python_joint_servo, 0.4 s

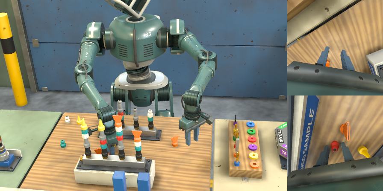R joints 82 3 -95 34 -91 81 -87, 619 -91 29, 0 -1 -100, -87 -48 1, 36. L joints 89 26 -94 45 -87 86 -119, 628 266 106, 0 -1 -100, 67 -74 1, 36. Torso joints 439. Base. Camera 2057 207 1179, -86 -8 -51, -6 100 -6
right.servo_j([1.426, 0.055, -1.655, 0.597, -1.583, 1.408, -1.527])
right.gripper.move(0.036)
left.servo_j([1.559, 0.451, -1.635, 0.784, -1.526, 1.509, -2.072])
left.gripper.move(0.036)
torso.move(0.439)
base.move(0.000, 0.000, 0.000)

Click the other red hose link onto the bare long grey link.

right.gripper.move(0.016)
